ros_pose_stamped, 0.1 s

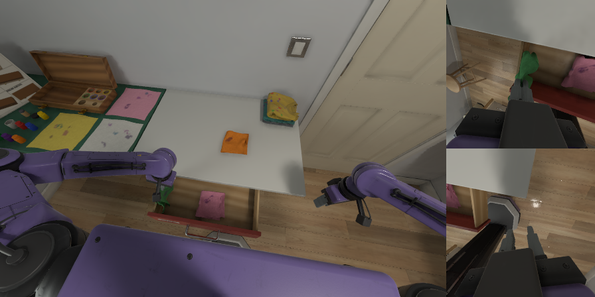R 332 -323 907, -4 13 -99, 33 -93 -14, 28. L 317 297 861, -7 29 -96, -3 -96 -28, 4. Base. Head 9 57. Camera 119 10 1519, 53 8 -84, 15 -99 0
right_pose: {position: {x: 0.3319, y: -0.3229, z: 0.9066}, orientation: {x: -0.983, y: -0.167, z: 0.011, w: 0.069}}
right_gripper: {position: 0.0285}
left_pose: {position: {x: 0.3175, y: 0.2968, z: 0.8609}, orientation: {x: -0.989, y: 0.008, z: 0.035, w: 0.144}}
left_gripper: {position: 0.0036}
base: {forward: 0.0000, left: 0.0000, turn_left: 0.000}
head: {pan: 0.150, tilt: 1.000}

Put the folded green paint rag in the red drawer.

right_pose: {position: {x: 0.3320, y: -0.3230, z: 0.9065}, orientation: {x: -0.984, y: -0.167, z: 0.011, w: 0.069}}
left_pose: {position: {x: 0.3243, y: 0.3032, z: 0.8346}, orientation: {x: -0.987, y: 0.006, z: 0.024, w: 0.158}}
left_gripper: {position: 0.0000}
